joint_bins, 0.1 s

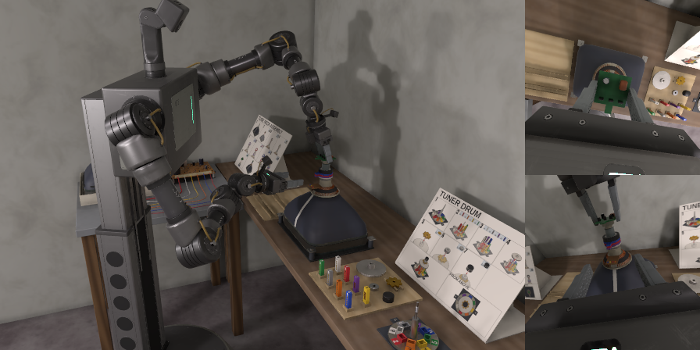R joints 26 8 -79 112 36 -38 -168, 464 135 1024, 74 66 -14, 67 -74 0, 75. L joints 113 24 -121 105 -69 -2 16, 574 235 1076, 26 14 -95, 47 -89 0, 53. Torso joints 829. Base. Camera 599 -1378 1650, -15 92 -37, 99 15 -1

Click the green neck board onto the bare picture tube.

128 128 128 128 128 128 128 174 127 128 128 128 128 127 128 101 128 128 128 128
